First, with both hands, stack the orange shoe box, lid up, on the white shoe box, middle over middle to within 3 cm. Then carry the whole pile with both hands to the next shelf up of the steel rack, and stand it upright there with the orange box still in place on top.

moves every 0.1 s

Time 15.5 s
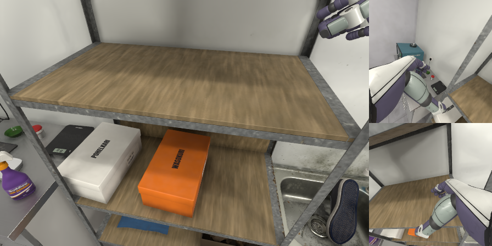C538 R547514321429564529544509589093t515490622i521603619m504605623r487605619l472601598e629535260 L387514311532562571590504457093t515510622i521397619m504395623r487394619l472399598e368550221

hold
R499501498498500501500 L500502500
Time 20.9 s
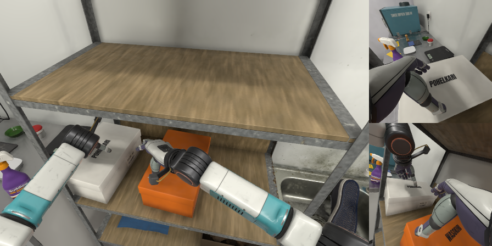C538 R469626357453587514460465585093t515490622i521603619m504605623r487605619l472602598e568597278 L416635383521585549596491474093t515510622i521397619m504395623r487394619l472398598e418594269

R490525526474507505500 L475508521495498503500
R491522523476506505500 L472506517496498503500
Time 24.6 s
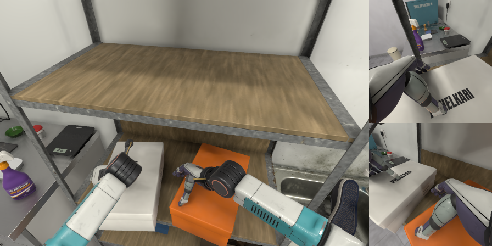C538 R496646349448585490484502599093t515489621i521603619m504605623r487607619l472604597e582597271 L439647359508588548600492498093t515512622i521396619m504395623r488394619l472398598e432605260

R513508489497503500500l495491505 L513504472498494502500t490495500
R509507492r499497501 L508503479498496502500
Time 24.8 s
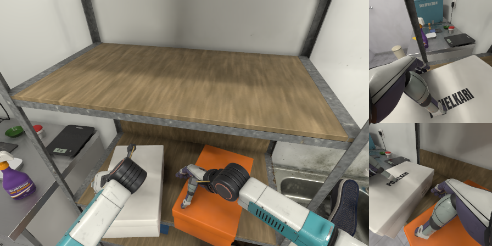C538 R498646347448585491486501599093t515489622i521603619m504605623r487606620l472603598e584598269 L442647354506588547600492502093t514512622i521396619m504395623r488394619l472398598e433607256

R504505495497502501500r499499500l494493503 L502502487499497502500t491494500
R498501498l494495502 L497498495t492494500
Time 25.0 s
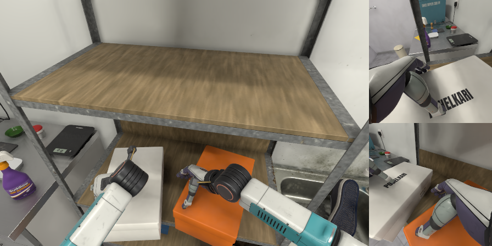C538 R498646347447585491486502599093t513490622i521603619m504605623r487605620l471602598e585598268 L442647352505588548600493504093t512512621i521396619m504395623r488394619l472398598e433608254

R495498500t499503501r499498500 L494495499
R496499501t501500500r500499500l495495502 L495496500t496495500
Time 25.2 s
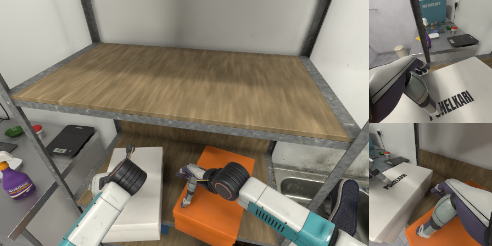C538 R497645347447585491487502599093t512492622i521603619m504605623r486604620l467600598e584598268 L440646352504588547600493504093t507507621i521396619m504395623r488394619l472398598e433608254

Rt502498500r501501500l496490504 L497498500t502498501
Rt502498500l499490505 Lt507502501
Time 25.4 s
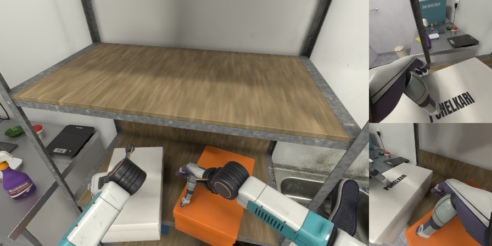C538 R497645347447584491487502599093t514491622i521603619m504605623r487605620l466598599e584598269 L440646352504588547600494504093t508506622i521396619m504395623r488394619l472398598e433608254

R500502498l498489505 L500499500t508503500
Rl499493503 Lt506503500
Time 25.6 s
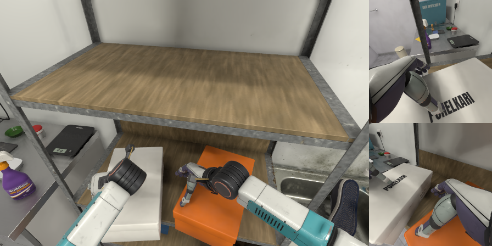C538 R497644347447585491487502599093t514490622i521603619m504605623r487606620l467596601e584598269 L440646352503588547600494504093t513508622i521396619m504395623r488394619l472398598e432608254

R500497496l501492503 L501493500500501500500
R502490495498501501500l502493502 L502486500499503500500
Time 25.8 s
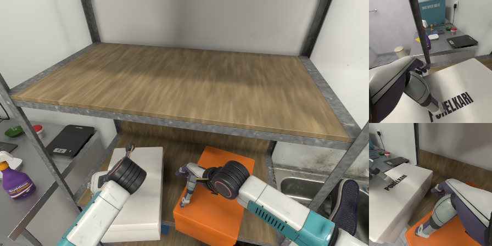C538 R497644346447584490487503599093t514490622i521603619m504605623r487606620l467591603e584598269 L441644352504588547600494503093t515510622i521396619m504395623r488394619l472398598e432608254

R506484496499503503500l503495501 L505482501499506500500e492497504
R510482495500504504500l502508497e514496494 L509481502498509500500
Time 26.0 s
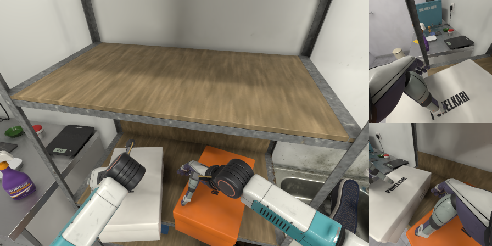C538 R499640346445583492490503599093t514490622i521603619m504605623r487606620l469589603e586597268 L442640352506589545600494497093t515510622i521396619m504395623r488394619l472398598e431607255

R513485493500505505500l502511496 L512484503497513500500
R516488492501506506500l502511496 L514487504497516499500
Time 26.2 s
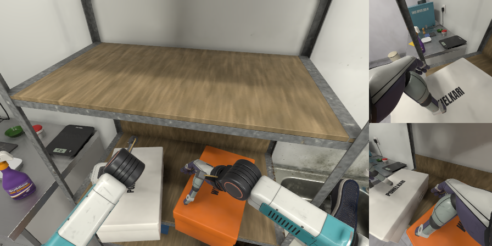C538 R502636344441581495494502600093t514490622i521603619m504605623r487606620l470597600e590597265 L445636353511590542599494487093t515510622i521396619m504395623r488394619l472398598e429606256

R517492491501506506500 L516490505496518499500
R517493491501506506500l501503499 L516492505496518500500
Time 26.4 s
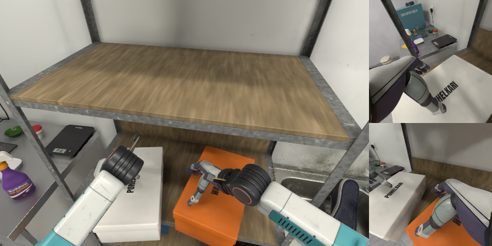C538 R506635342438578498498501600093t514490622i521603619m504605623r487606620l471601599e593597261 L449634354517591537596493473093t515510622i521396619m504395623r488394619l472398598e427605257

R517496490501507507500 L516493504496518501500
R517498490502507507500 L517495504496518501500
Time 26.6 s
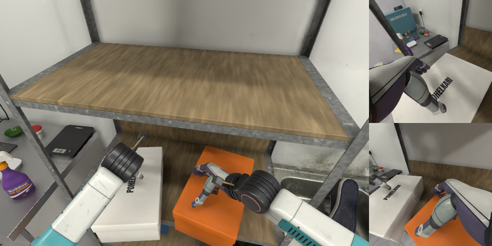C538 R509634341434575502504500600093t514490622i521603619m504605623r487606620l472601599e596597256 L453633355521593532592493460093t515510622i521396619m504395623r488394619l472398598e426604258

R517499490502506506500 L516497505497518500500e491493507
R516500491502506506500 L515498505497519501500
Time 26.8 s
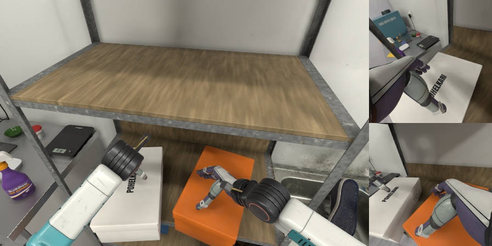C538 R513634339430571507509499600093t514490622i521603619m504605623r487606620l472601598e598597250 L456633356525593526585492448093t515510622i521396619m504395623r488394619l472398598e424603260

R516500491502507506500 L516498505497519501500
R517501490502507506500 L517499505497518501500
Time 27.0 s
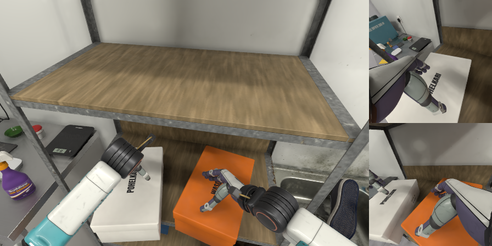C538 R517634337428568512514498599093t514490622i521603619m504605623r487606620l472601598e600598245 L460633357527594520577492436093t515510622i521396619m504395623r488394619l472398598e423601261

R518501490503506506500 L517499505497518501500
R518501490503506506500 L518499504497519501500
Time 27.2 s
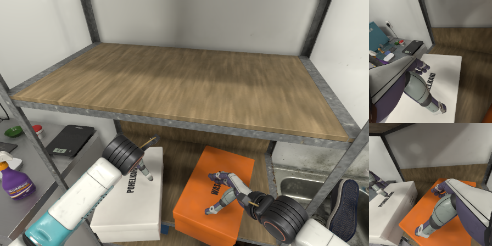C538 R521634335425564517519497598093t514490622i521603619m504605623r487606620l472601598e601598239 L464633358528595514567491426093t515510622i521396619m504395623r488394619l472398598e422600263

R517501489502506507500 L518500504497518501500
R516502489502506507500 L518501505498518501500
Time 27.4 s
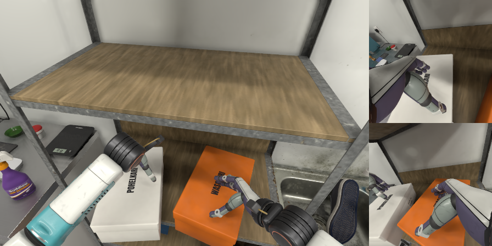C538 R524634333423560521524496597093t514490622i521603619m504605623r487606620l472601598e602598233 L468633359529595508556490418093t515510622i521396619m504395623r488394619l472398598e422599265

R517503490503505506500 L519501505498519500500
R517503490503505506500 L518503504498519500500
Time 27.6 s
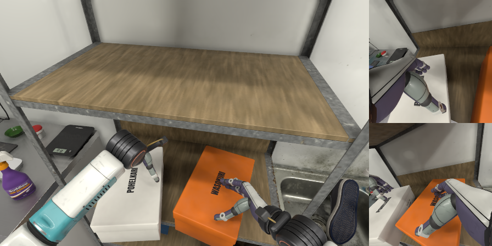C538 R528634331421556525527495596093t514490622i521603619m504605623r487606620l472601598e602598227 L473633359529596502543488410093t515510622i521396619m504395623r488394619l472398598e422597268

R517504489503505507500 L518504504498518500500
R516505489503504507500 L519504504498518499500e500492512
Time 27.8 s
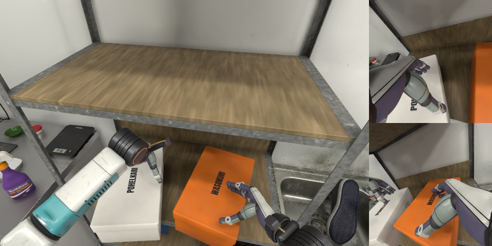C538 R532635328419551530531495595093t514490622i521603619m504605623r487606620l472601598e602598222 L477634360529596496530487406093t515510622i521396619m504395623r488394619l472398598e423596270

R517505489503504507500 L519505504498518498500
R517505489503504507500 L518507504498518498500
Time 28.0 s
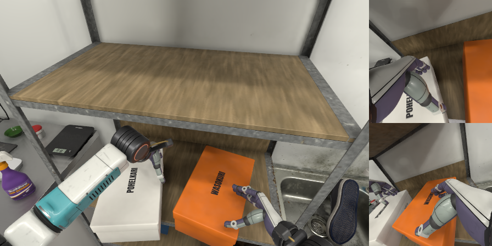C538 R536636326417546533534494594093t514490622i521603619m504605623r487606620l472601598e603597218 L481636361529595490516485402093t515510622i521396619m504395623r488394619l472398598e423594272

R515506489502503506500 L518507503498517498500
R513507490502503506500 L516507500499514499500
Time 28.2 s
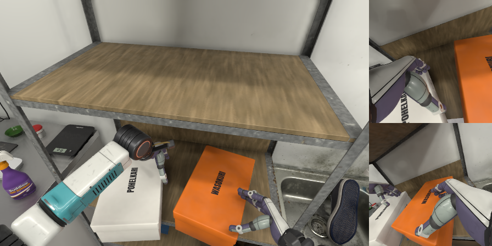C538 R539637324416541536537494593093t514490622i521603619m504605623r487606620l472601598e603596215 L485637361529595485503483401093t515510622i521396619m504395623r488394619l472398598e425593275

R510507493502502505500 L512507500499511499500
R506505497501501503500 L508506502499507499500
